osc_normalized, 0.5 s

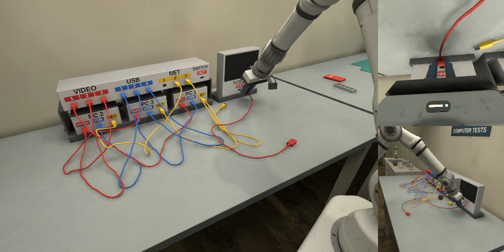R 620 -364 51, 53 -15 -83, 27 96 0, 18. Camera 141 381 412, 65 -55 -53, -67 -74 -5

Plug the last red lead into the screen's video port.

[0.122, -0.034, -0.011, -0.015, -0.049, 0.000, 1.00]
